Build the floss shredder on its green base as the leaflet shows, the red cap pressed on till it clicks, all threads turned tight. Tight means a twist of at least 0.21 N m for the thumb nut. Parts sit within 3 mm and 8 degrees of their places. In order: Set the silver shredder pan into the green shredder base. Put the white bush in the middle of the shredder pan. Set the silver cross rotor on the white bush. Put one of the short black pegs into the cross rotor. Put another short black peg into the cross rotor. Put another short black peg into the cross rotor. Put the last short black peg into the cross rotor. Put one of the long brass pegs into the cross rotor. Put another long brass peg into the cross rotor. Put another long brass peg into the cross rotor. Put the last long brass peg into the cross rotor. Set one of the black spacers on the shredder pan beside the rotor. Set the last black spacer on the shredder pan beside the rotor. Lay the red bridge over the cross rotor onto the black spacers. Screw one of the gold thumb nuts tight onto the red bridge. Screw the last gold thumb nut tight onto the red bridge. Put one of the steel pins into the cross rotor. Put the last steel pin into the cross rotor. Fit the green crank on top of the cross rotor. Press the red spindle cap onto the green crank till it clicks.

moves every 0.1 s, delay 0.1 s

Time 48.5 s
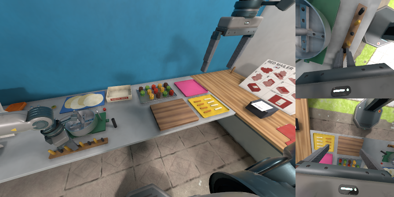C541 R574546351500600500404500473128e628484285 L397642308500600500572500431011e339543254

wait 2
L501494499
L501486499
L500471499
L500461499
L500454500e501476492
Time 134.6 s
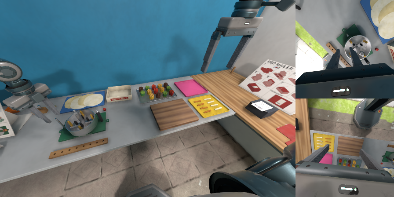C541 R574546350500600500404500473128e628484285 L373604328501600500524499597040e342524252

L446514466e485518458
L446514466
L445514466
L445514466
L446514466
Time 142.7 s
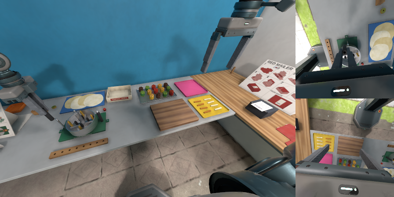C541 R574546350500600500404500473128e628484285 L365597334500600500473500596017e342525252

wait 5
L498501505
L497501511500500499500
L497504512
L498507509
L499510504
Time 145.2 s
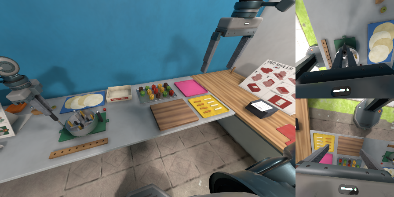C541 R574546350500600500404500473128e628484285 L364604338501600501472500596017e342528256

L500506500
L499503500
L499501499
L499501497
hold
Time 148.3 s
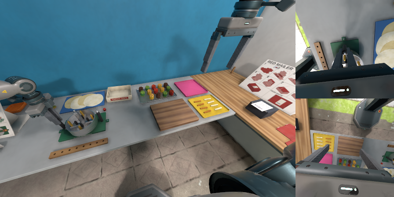C541 R574546350500600500404500473128e628484284 L364626338501600500472500596017e342537259

L500507498
hold
hold
hold
L500501498500500500517
hold
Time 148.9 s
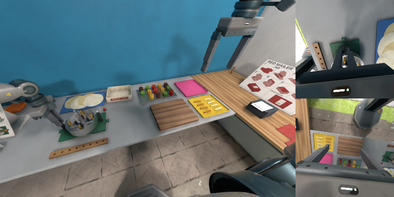C541 R574546350500600500404500473128e628484284 L364629338501600500472500596017e342538259

hold
hold
L500496499
L500490499
L500478499
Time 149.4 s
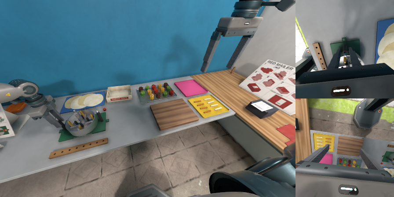C541 R574546350500600500404500473128e628484285 L364628338501600500472500596034e342538259

L500465499
L502454500
L505445503500500501500
L510442507e510472508
L515441510499499502500e515468514
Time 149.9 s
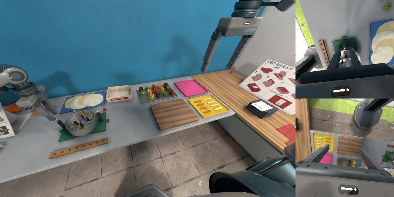C541 R574546350500600500404500473128e628484285 L365610339500600501472500596034e342532257

L518442512499498502500
L520443514499498503500
L518448513499499503500
L516455511499499502500
L512466507499499502500
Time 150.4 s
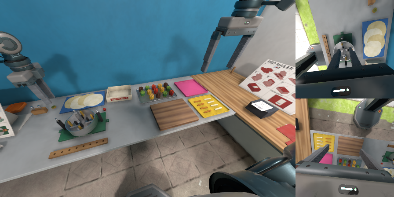C541 R574546350500600500404500473128e628484285 L373584345496600499470500595034e349518263

L508477504
L504488502
hold
hold
hold
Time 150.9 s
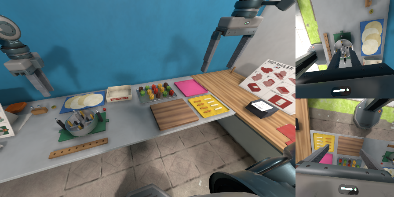C541 R574546350500600500404500473128e628484284 L375576347495600498469500595034e353513266

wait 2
B500501500
B501504500
B502509500
L499501499 B504514500
B505519500
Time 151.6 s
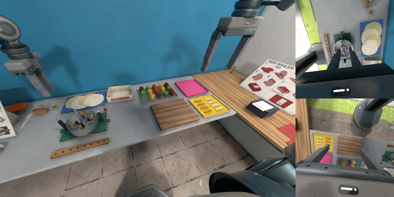C541 R574546350500600500404500473128e628484285 L375575347495600498469500595034e353513267

B506524500
B507529500
B508533500
B509536500
B511540501
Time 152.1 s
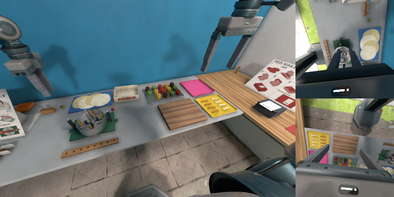C541 R574546351500600500404500473128e630484285 L375576347495600498469500595034e355513267

B512545501
B512549500
B513553500
B514555501
B515557500
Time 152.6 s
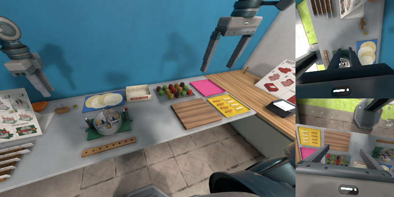C541 R574546351500600500404500473128e632484285 L376576347495600498469500595034e357513267

B515560500
B516563500
B516565501
B517568501
B518569501
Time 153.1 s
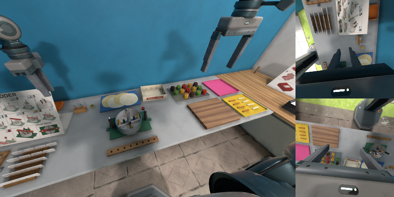C541 R574546351500600500404500473128e628484285 L376576347495600498469500595034e353513267

B518570500
B518571500
B518573501
B518573501
B518572500
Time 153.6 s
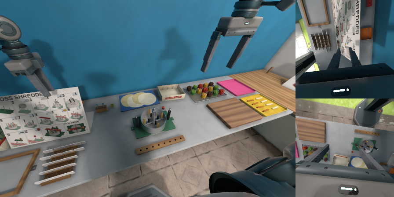C541 R574546351500600500404500473128e633484285 L376576347495600499469500595034e358513267

B519571500
B518571501
B518570501
B517569500
B517567500
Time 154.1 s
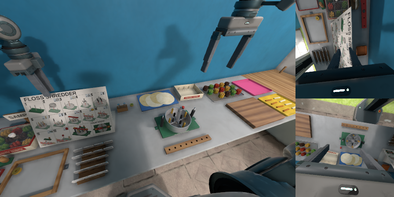C541 R574546350500600500404500473128e632484285 L376576347495600499469500595034e358513267

B517565501
B516563501
B515561500
B515558500
B514555500
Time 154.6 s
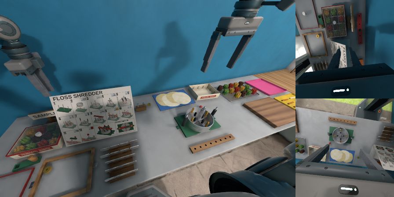C541 R574546350500600500404500473128e632484285 L376576347495600498469500595034e357513267

B513552501
B512548501
B511544500
B510541500
B510537500
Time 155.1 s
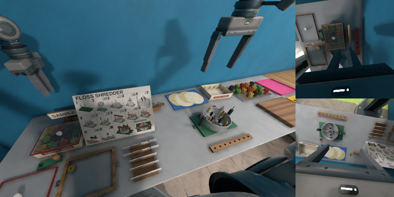C541 R574546350500600500404500473128e631484285 L376576347495600498469500595034e356513267

B509532500
B507528500
B505523501
B505518500
B504514500
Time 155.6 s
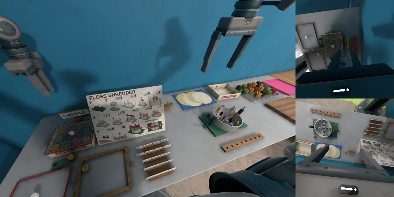C541 R574546350500600500404500473128e630484284 L376576347495600498469500595034e355513267

B502510500
hold
hold
hold
hold
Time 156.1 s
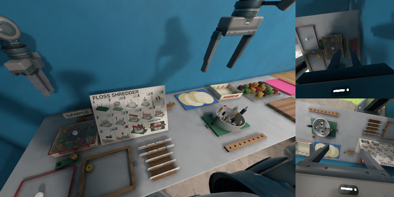C541 R574546350500600500404500473128e628484284 L376576347495600498469500595034e353513267

hold
hold
hold
hold
hold
L505504502500500501540
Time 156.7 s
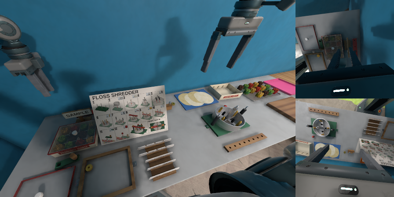C541 R574546350500600500404500473128e628484284 L376576347495600498469500595034e353513267

L510508506500500501540
L519515512499500502540
L526521517499500503500
L534527522499500505500
L539530526499500505500
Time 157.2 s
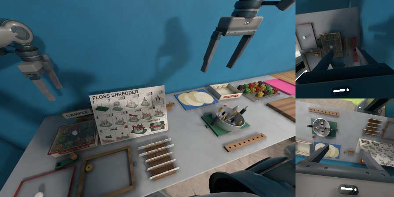C541 R574546350500600500404500473128e628484285 L381580351493600497469500595095e357513273

L542532527498500505500
L542533528498500505500
L542533527499500505500
L540532526499500505500
L535528523499501504500
